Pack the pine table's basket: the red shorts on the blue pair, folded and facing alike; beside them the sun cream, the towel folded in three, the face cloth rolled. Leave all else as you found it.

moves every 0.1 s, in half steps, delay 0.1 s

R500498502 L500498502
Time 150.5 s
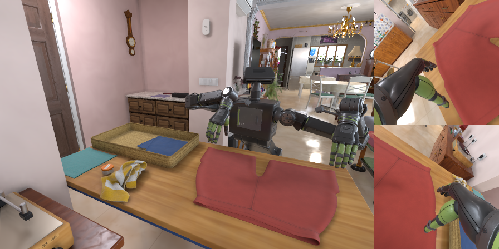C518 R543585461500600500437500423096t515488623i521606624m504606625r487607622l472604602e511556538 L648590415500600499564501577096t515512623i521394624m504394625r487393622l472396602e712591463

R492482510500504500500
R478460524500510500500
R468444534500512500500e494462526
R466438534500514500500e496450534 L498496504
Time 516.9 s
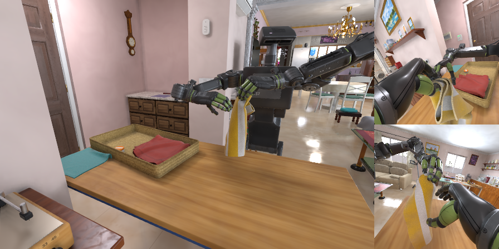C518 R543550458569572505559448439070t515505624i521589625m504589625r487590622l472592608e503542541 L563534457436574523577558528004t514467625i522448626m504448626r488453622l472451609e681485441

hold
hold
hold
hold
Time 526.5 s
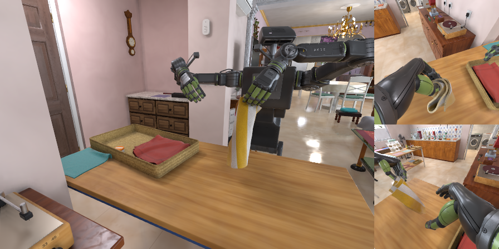C518 R520534462562577482478495403085t515497624i521597625m504597625r487598622l472598605e498522567 L562534431459586530548491588004t512467625i522449626m504448626r488453622l472451609e671492437

hold
hold
hold
hold
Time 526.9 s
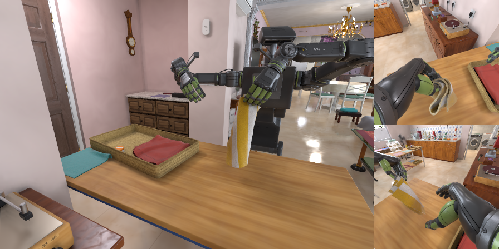C518 R520534462562577482478495403085t515497624i521597625m504597625r487598622l472598605e498522567 L562534430459586530546491588004t512467625i522449626m504448626r488453622l472451609e670492438

L504498500
L504498498
hold
hold
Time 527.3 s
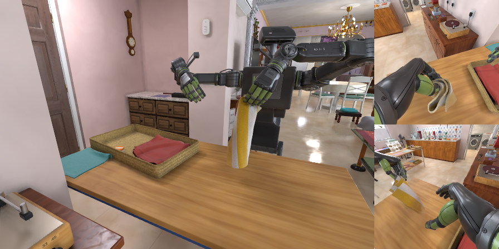C518 R520534462562577482478495403085t515497624i521597625m504597625r487598622l472598605e498522567 L562534430459587530546491588004t512467625i522449626m504448626r488453622l472451609e670492438

hold
hold
hold
hold
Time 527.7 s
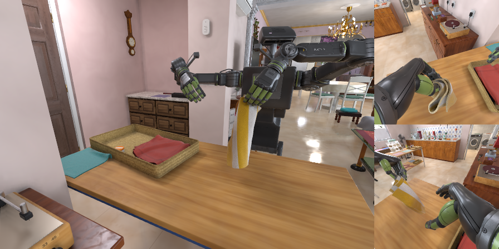C518 R520534462562577482478495403085t515497624i521597625m504597625r487598622l472598605e498522567 L562534430459586530546491588004t512467625i522449626m504448626r488453622l472451609e670492438

hold
hold
R504498500500502500500 L504496500500498500500
R510498498496510498500t500493499i500507499m500507500r500507500l500506498 L500496496500490500500
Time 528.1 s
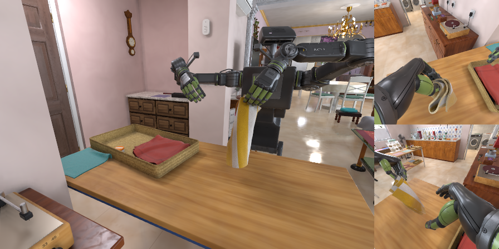C518 R520534462562577482478495403085t515497624i521597625m504597625r487598622l472598605e498522567 L562534430459586530546491588004t512467625i522449626m504448626r488453622l472451609e670492438

R516498496492518496500 L496498490500480502500
R518498496490520496500t500494500m500506500 L494498488500474502500
R520498494490520496500 L496496490500474500500
R520498494490522496500 L496496488500474500500
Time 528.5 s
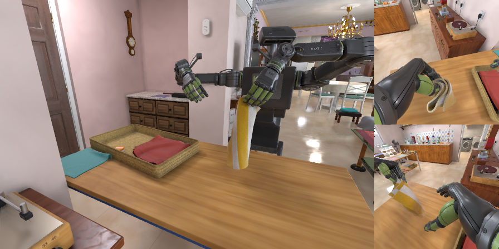C518 R522534460561574472468491406096t515490623i521603625m504604625r487604622l472603603e498522571 L560534428455586524534491593004t512467625i522449626m504448626r488453622l472451609e668490438

R520498494490522496500 L494498486500474500500
R520498494490522496500 L494498486500474500500
R522500494490522496500 L494496488500474500500e470486512
R520498494490522496500 L494498488500474500500e468484514
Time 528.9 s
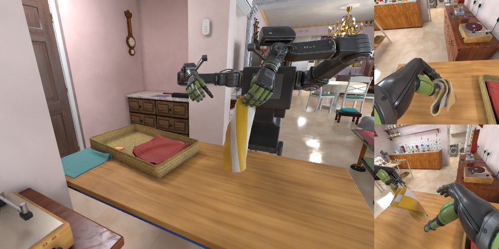C518 R526534458557570457453485413096t515489623i521604624m504604625r487604622l472603603e499522574 L558534424452586516516491598004t512467625i522449626m504448626r488453622l472451609e663488440

R520498494490522496500 L494498488500474500500
R522500492490520494500 L494498488500474500500
R522500492492520494500 L494496486498474500500
R524498486492520496500 L496496490498478500500
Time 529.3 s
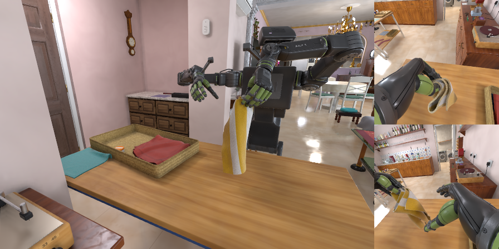C518 R529534456552564443439481423096t515489623i521604624m504604625r487604622l472603603e499523575 L556534421450586506496491599004t512467625i522449626m504448626r488452622l472451609e657485443

R528500478492520498500 L498496492500482500500
R532500474492518498500 L498498492500482500500
R532500474492516496500 L498500492500484500500
R530500476492518496500 L496498494500484500500
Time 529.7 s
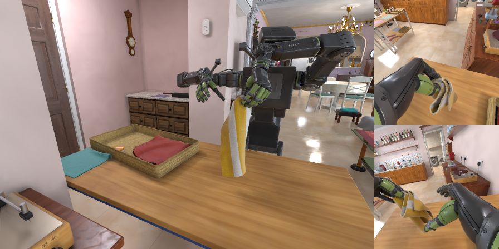C518 R534534451544559432428478434096t515489623i521604624m504604625r487604622l472603603e498525568 L555533418450586498481491598004t512467625i522449626m504448626r488452622l472451609e651484445

R528500476492518496500 L496496494500482500500
R530500476492518498500 L496496494500484500500
R530502476492516498500 L498498494500486500500
R526502478494512498500 L502498496500490500500
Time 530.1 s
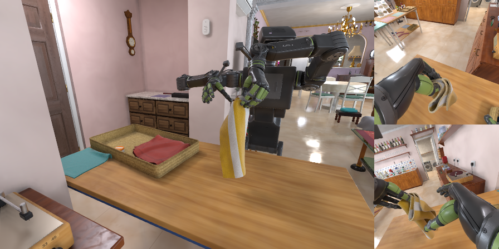C518 R540534445536553424419477446096t515489623i521604624m504604625r487604622l472603603e498529556 L553533416450586492469491595004t512467625i522448626m504448626r488452622l472451609e646485447

R522502482494510498500e508508458
R522502484496510498500
R520500486496508498500
R512500492
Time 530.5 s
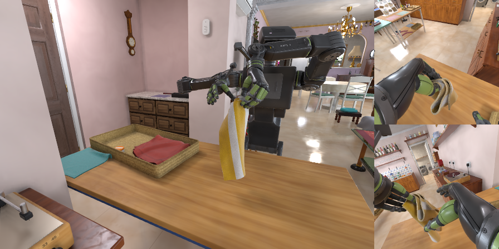C518 R544535441530549418415476454096t515489623i521604624m504604625r487604622l472603603e500532546 L553533415451587490465491593004t512467625i522448626m504448626r488452622l472451609e644485447

R506500498
hold
hold
hold
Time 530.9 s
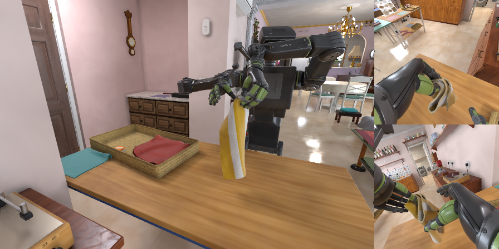C518 R545535439529548417414476456096t515489623i521604624m504604625r487604622l472603603e501533544 L553534416451587490465491593004t512467625i522448626m504448626r488452622l472451609e644485447

hold
hold
hold
hold
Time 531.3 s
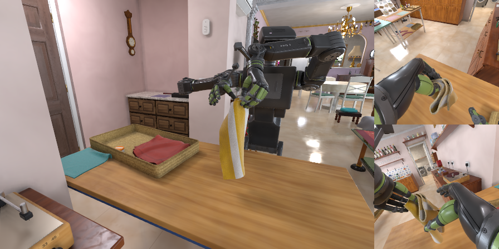C518 R545535439529548417414476455096t515489623i521604624m504604625r487604622l472603603e501533544 L553534416451587490465491593004t512467625i522448626m504448626r488452622l472451609e644485447

hold
hold
hold
hold
